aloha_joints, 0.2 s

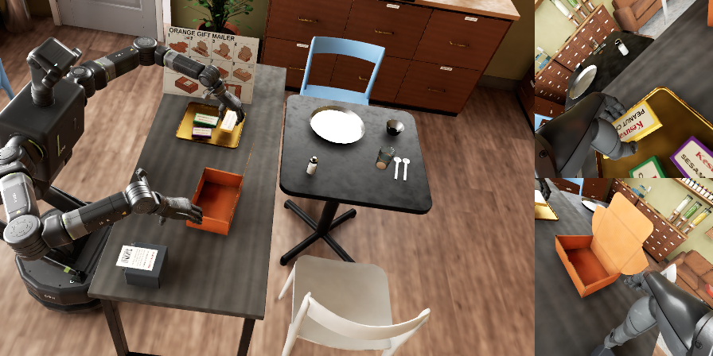R joints 112 54 -89 92 97 -59 10, 592 -214 175, 0 13 -99, 86 51 6, 96, tips 15 -12 123, 21 105 124, 4 107 125, -13 107 122, -28 104 102. L joints 97 68 -88 84 78 -54 19, 605 436 54, 0 0 -100, -100 3 0, 52, tips 16 -13 125, 21 -79 125, 4 -80 125, -12 -80 122, -28 -76 109. Torso joints 172. Base. Camera 887 -1056 1385, -3 67 -74, 97 19 13
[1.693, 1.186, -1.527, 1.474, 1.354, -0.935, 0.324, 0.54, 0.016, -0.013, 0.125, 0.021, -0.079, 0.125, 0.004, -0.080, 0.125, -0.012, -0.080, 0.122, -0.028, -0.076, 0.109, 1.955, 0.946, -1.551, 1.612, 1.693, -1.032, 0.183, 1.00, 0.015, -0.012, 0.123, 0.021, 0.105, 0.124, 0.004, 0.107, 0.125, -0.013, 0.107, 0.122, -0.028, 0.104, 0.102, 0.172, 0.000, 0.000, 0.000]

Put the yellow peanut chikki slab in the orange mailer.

[1.807, 1.155, -1.537, 1.504, 1.375, -1.041, 0.352, 0.38, 0.016, -0.025, 0.124, 0.021, -0.073, 0.125, 0.004, -0.077, 0.125, -0.012, -0.078, 0.122, -0.028, -0.076, 0.109, 1.955, 0.947, -1.551, 1.612, 1.694, -1.032, 0.182, 1.00, 0.015, -0.012, 0.124, 0.021, 0.105, 0.125, 0.004, 0.107, 0.125, -0.013, 0.107, 0.122, -0.028, 0.104, 0.103, 0.172, 0.000, 0.000, 0.000]
